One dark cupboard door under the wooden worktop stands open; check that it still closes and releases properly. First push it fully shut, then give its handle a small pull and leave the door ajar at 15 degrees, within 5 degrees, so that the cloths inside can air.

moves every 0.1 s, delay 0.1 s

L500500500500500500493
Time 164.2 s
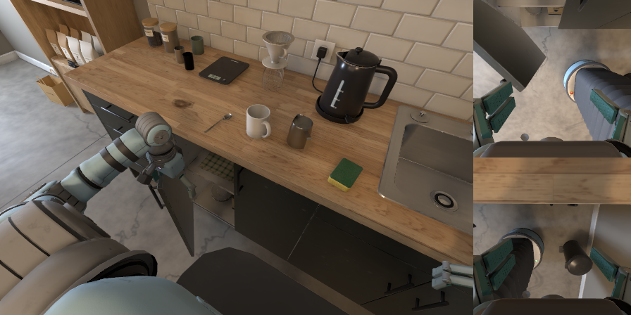C550 R631644268500600500585500447120e595605223 L456641339500600500585500447120e414596297

L493500501499502500500
L483500502497504500482
L472501503495507499500
L462502503493508499475
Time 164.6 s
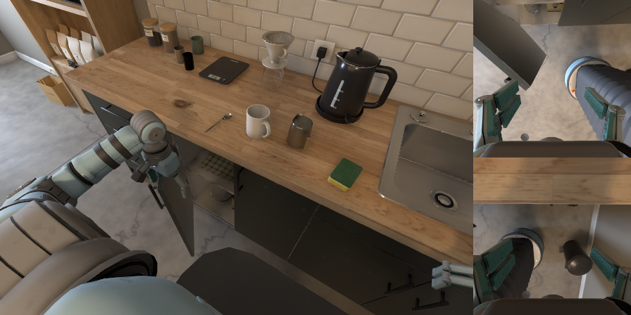C550 R631644268500600500585500447120e595605223 L451642340500600497583498444101e411592298

L453504503492509497500
L449507503493509496470
L452511505497509494500
L455517508501509492473
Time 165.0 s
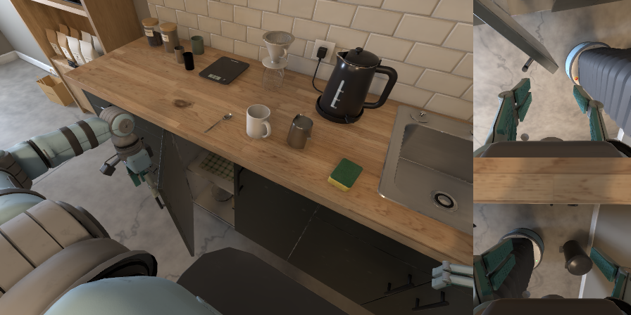C550 R631644268500600500585500447120e596605223 L431645341505599485574486434066e401575298

L461525509506508491500
L470532508510506490500
L477537506514505490500
L485538504516503490500
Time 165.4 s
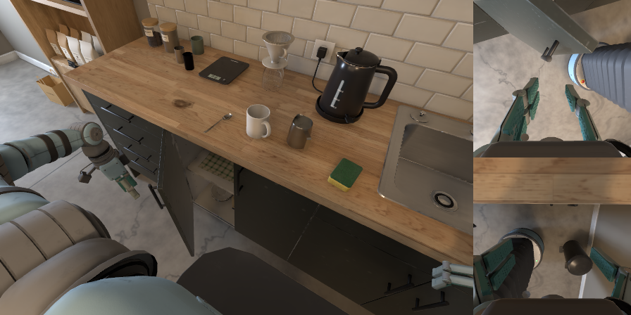C550 R631644268500600500585500447120e595605223 L415656345521598494563482425046e398571296

L494536503516502491500
L503535503516501491500
L510530504515500492500
L515524505514500493500
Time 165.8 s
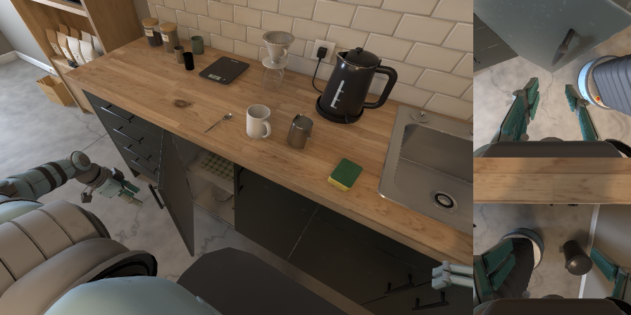C550 R631644268500600500585500447120e596605223 L413671347535592515559491420046e400583289

L515516505512501495500
L514509505509502497500
L511504503505501498500
hold
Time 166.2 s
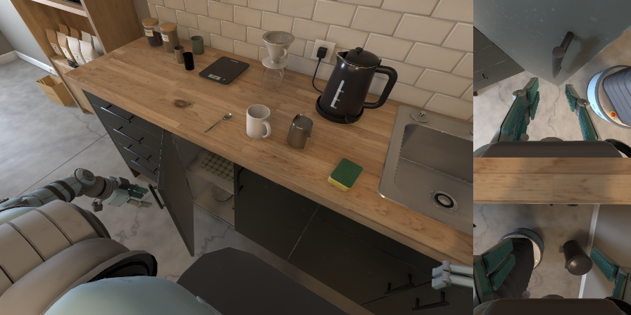C550 R631644268500600500585500447120e596605223 L418677349541587528557500418046e403591286

L502501500501500499500
hold
hold
hold
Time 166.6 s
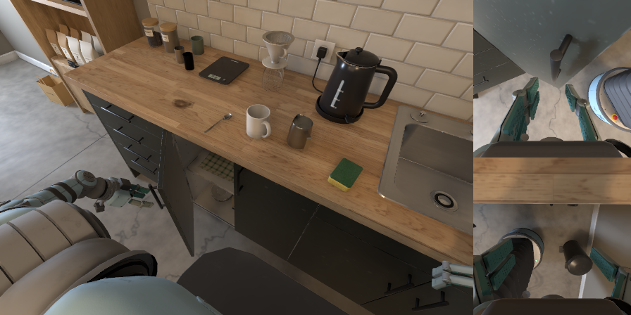C550 R631644268500600500585500447120e596605223 L419678349542586530557500418046e403592285

hold
L506500503
L512501506500501500500
L515501509
L516501510
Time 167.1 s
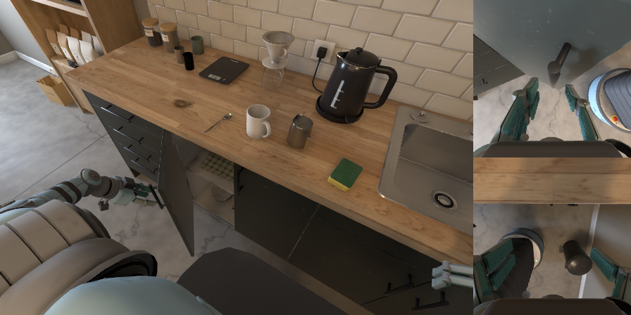C550 R631644268500600500585500447120e596605223 L422678351542586529557500418046e405593286

L519501508500499500500
L520500505501498499500
L523500504502498497500
L526500503503498497500
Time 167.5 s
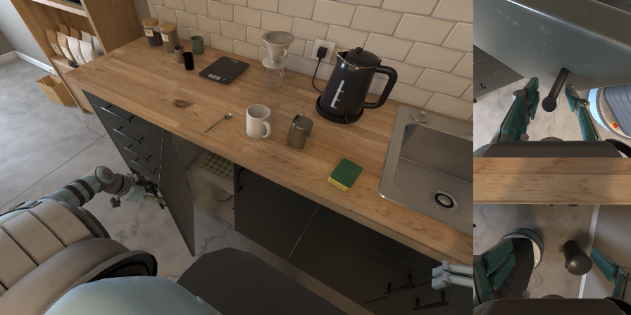C550 R631644268500600500585500447120e595605223 L431678354543585531558500419046e407596287

L529500504503497496500
L532501506503496496500
L536501509503496495500
L537501511504496495500
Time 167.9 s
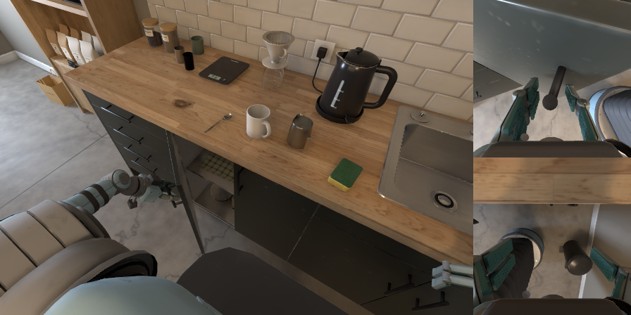C550 R631644268500600500585500447120e596605223 L444679357545581536562500422046e411600285

L537501513504496495500
L537500515504495495500
L535498517504495495500
L535496519505495495500
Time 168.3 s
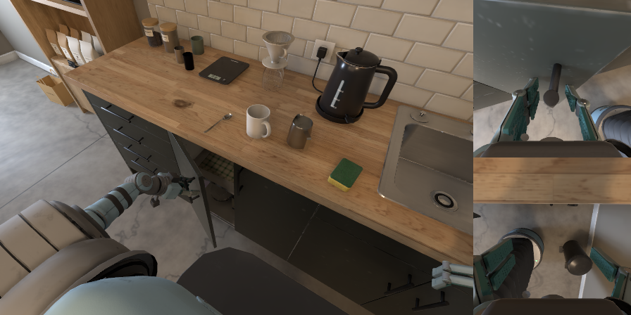C550 R631644268500600500585500447120e595605223 L462679364549575545568500427046e422609286

L532496519505495496500
L529496519504496496500
L524496518504496496500
L521497517503496497500
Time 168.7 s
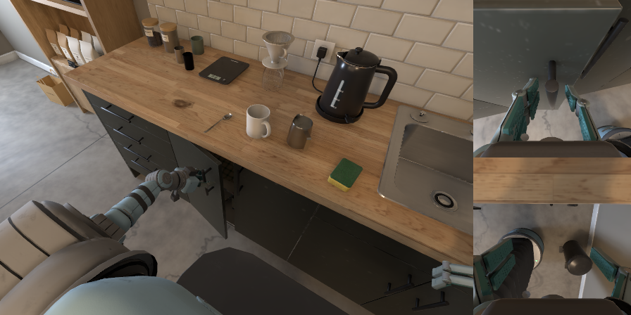C550 R631644268500600500585500447120e595605223 L474678372550569552572500431046e431613288

L517498517503497497500
L515498516503497497500
L512498513503497498500
L509499510502498499500
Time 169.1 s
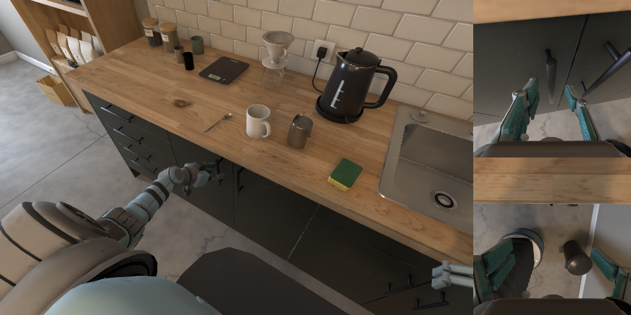C550 R631644268500600500585500447120e595605223 L482677379550564557575500434046e439614292

L505499506
hold
hold
hold
hold
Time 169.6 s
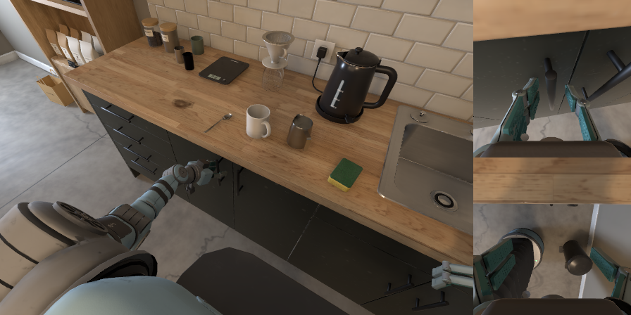C550 R631644268500600500585500447120e595605223 L483677381550564559576500435046e443614294

L500500500500500500460
L500500500500500500460
L500500500500500500460
L500500499500500500462
hold
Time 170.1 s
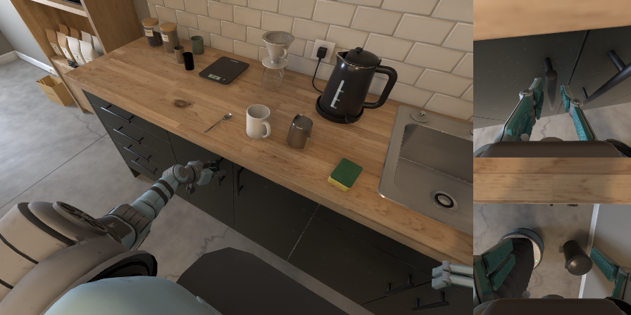C550 R631644268500600500585500447120e595605223 L483677381550564559576500435022e443614294

L500500499
hold
L498500497500501499500
L495500494500503499500
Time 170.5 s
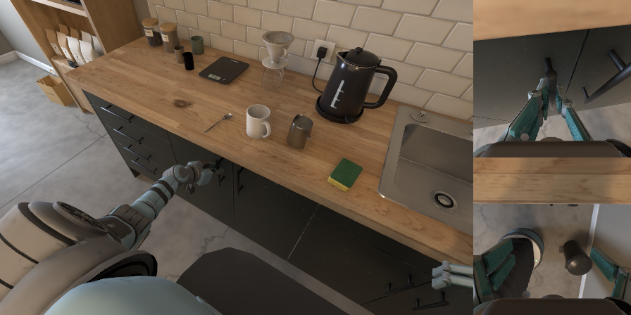C550 R631644268500600500585500447120e595605223 L483677381550564559576501435011e443614294

L492500490499505500500
L488500486498506500500
L484500483498507500500
L482500481499508500500
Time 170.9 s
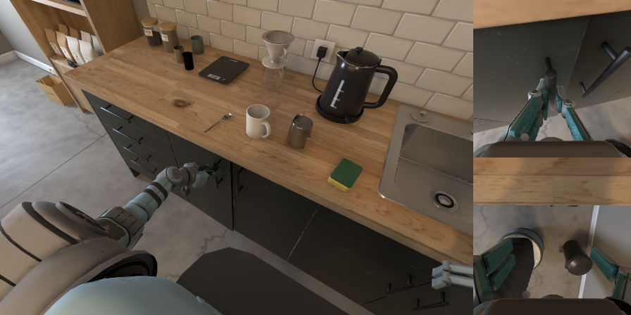C550 R631644268500600500585500448120e595605222 L480677377554563556572501430011e438613292

L481500482499509500500
L482501484498509501500
L484501487498508501500
L489501491499505501500
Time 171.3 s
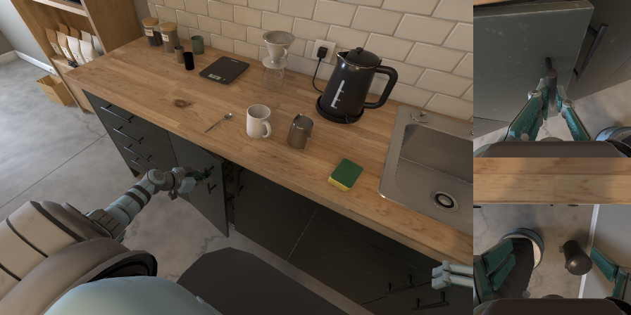C550 R631644268500600500585500447120e596605223 L472677370562563548561501421011e430611290

L494501495499502500500
hold
hold
hold
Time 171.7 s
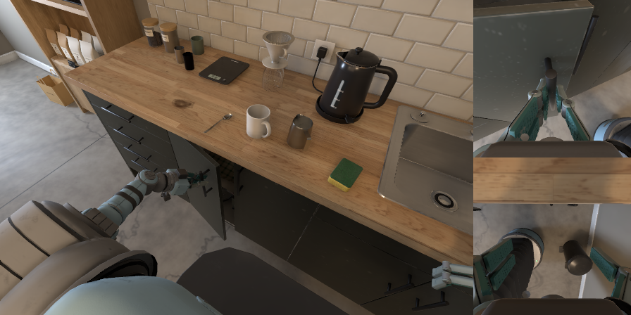C550 R631644268500600500585500447120e596605223 L469677368564563545557501418011e427610290

L500501499499500500521
hold
L500500500
L500499501499500500500
hold
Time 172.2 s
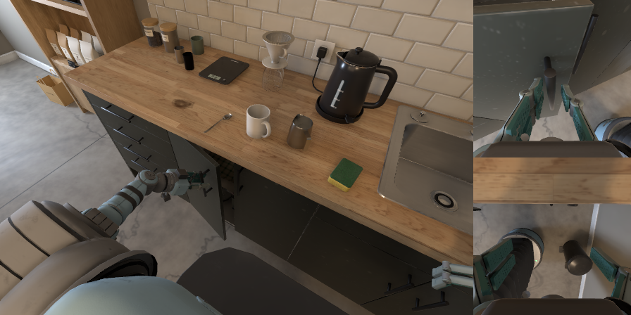C550 R631644268500600500585500447120e595605223 L469677367564563544557501418032e428610290

hold
L497498497500500500524
L492494494
L484489488500500500540
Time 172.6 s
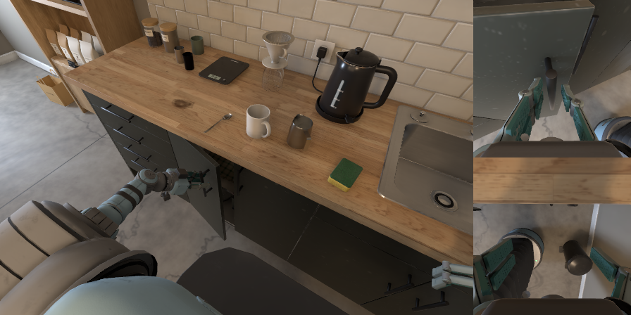C550 R631644268500600500585500447120e595605223 L469676367563564544557500418032e427610290

L475484481500500500540
L469482475
L466482471
L468485472
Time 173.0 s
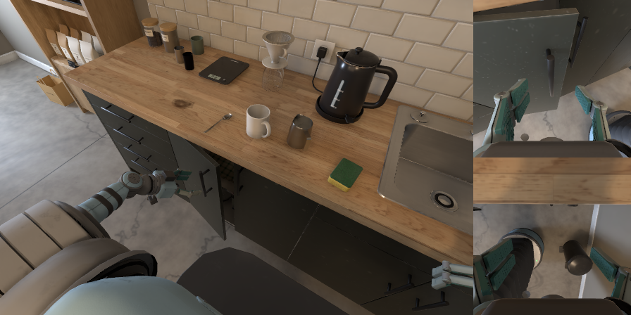C550 R631644268500600500585500447120e595605223 L459670360563564544557501418080e413603283

L473489476
L481493483
L492497493
L498499499
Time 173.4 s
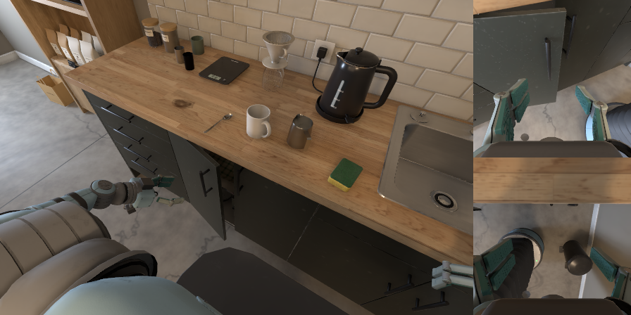C550 R631644268500600500585500447120e596605223 L446665349563564544557500418080e399590279

hold
hold
hold
hold
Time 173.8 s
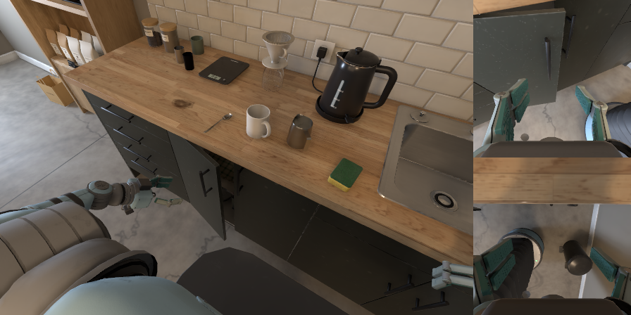C550 R631644268500600500585500447120e595605223 L446665349563564544557500418080e399590278

hold
hold
hold
hold
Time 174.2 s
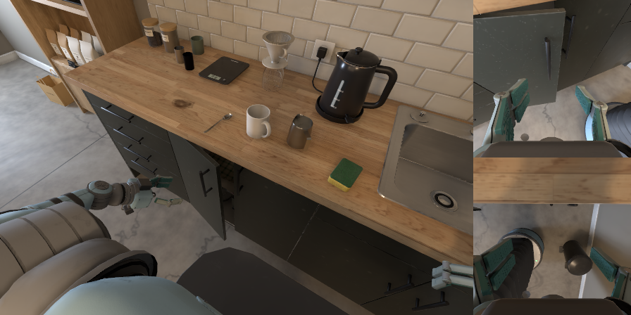C550 R631644268500600500585500447120e595605223 L446665349563564544557500418080e399590279

hold
hold
hold
hold
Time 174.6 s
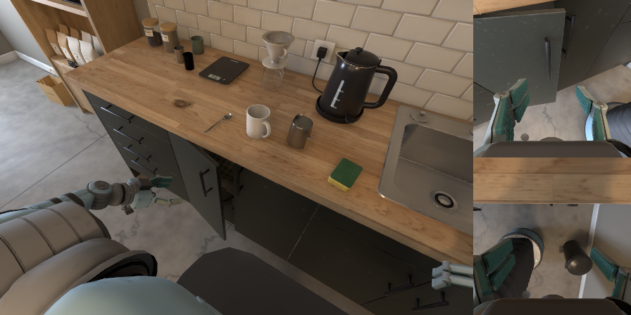C550 R631644268500600500585500447120e595605223 L446665349563564544557500418080e399590279

done
